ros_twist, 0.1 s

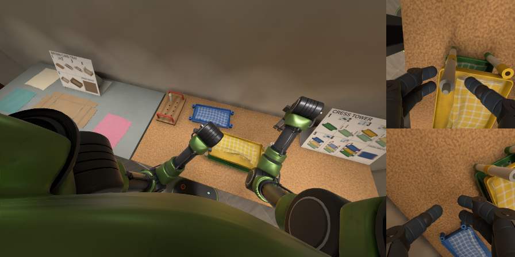R 536 -371 251, 0 0 -100, -86 50 0, 21, tips 0 -20 145, 12 18 146, -12 18 147. L 358 -15 213, -7 -3 -100, 100 -6 -7, 37, tips 0 28 145, 12 -27 146, -12 -27 146. Base. Camera 95 13 870, 45 10 -89, 22 -97 0

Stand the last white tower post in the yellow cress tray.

right_twist: {linear: {x: 0.000, y: 0.000, z: 0.000}, angular: {x: 0.00, y: 0.00, z: 0.00}}
right_gripper: {position: 0.021}
right_thumb: {thumb_x: 0.000, thumb_y: 0.000, thumb_z: 0.000}
right_index: {index_x: 0.000, index_y: 0.000, index_z: 0.000}
right_middle: {middle_x: 0.000, middle_y: 0.000, middle_z: 0.000}
left_twist: {linear: {x: 0.001, y: -0.001, z: 0.035}, angular: {x: 0.00, y: 0.00, z: 0.00}}
left_gripper: {position: 0.037}
left_thumb: {thumb_x: 0.000, thumb_y: 0.000, thumb_z: 0.000}
left_index: {index_x: 0.000, index_y: 0.000, index_z: 0.000}
left_middle: {middle_x: 0.000, middle_y: 0.000, middle_z: 0.000}
cmd_vel: {linear: {x: 0.000, y: 0.000}, angular: {z: 0.00}}
